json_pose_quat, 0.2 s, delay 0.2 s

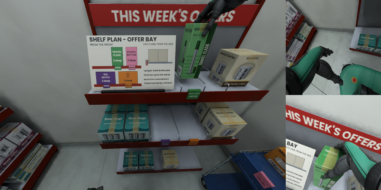R 603 -244 1404, 20 39 -90, 98 1 22, 89, tips 15 -9 124, 21 98 126, 4 92 126, -13 92 123, -28 94 107. L 165 257 626, -4 -31 -95, -65 -71 26, 96, tips 15 12 123, 21 -106 124, 4 -106 125, -12 -107 122, -28 -104 102. Base. Head 0 36. Camera 101 0 1428, 79 0 -61, 0 -100 0
{"right": {"position": [0.603, -0.244, 1.404], "rotation": [0.064, -0.672, -0.706, -0.214], "gripper": 0.089, "thumb": [0.015, -0.009, 0.124], "index": [0.021, 0.098, 0.126], "middle": [0.004, 0.092, 0.126], "ring": [-0.013, 0.092, 0.123], "little": [-0.028, 0.094, 0.107]}, "left": {"position": [0.165, 0.257, 0.626], "rotation": [0.152, 0.924, -0.348, 0.037], "gripper": 0.096, "thumb": [0.015, 0.012, 0.123], "index": [0.021, -0.106, 0.124], "middle": [0.004, -0.106, 0.125], "ring": [-0.012, -0.107, 0.122], "little": [-0.028, -0.104, 0.102]}, "base": [0.000, 0.000, 0.000], "head": [0.001, 0.627]}

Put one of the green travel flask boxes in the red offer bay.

{"right": {"position": [0.632, -0.243, 1.377], "rotation": [0.058, -0.674, -0.705, -0.214], "gripper": 0.073, "thumb": [0.014, 0.013, 0.127], "index": [0.020, 0.088, 0.128], "middle": [0.004, 0.081, 0.125], "ring": [-0.013, 0.087, 0.123], "little": [-0.027, 0.094, 0.108]}}
